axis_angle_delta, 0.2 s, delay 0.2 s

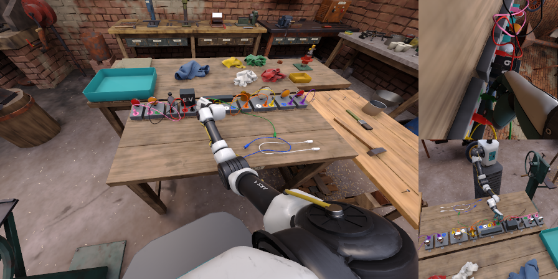R 755 -309 848, 67 -56 -48, 65 76 1, 1, tips 15 36 105, 18 58 108, 6 45 63, -10 43 56, -22 42 51. Base. Camera 98 -32 1391, 57 -27 -77, -39 -92 3

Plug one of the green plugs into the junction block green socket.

position: -0.3 -0.3 -1.6; rotation: -0.09 0.99 0.04 1.2; gripper: 0.0; thumb: 0.5 1.7 -0.9; index: 0.4 -1.9 -1.1; middle: 0.0 0.0 0.0; ring: 0.0 0.0 0.0; little: 0.1 0.0 0.1
base: 0.0 0.0 0.0
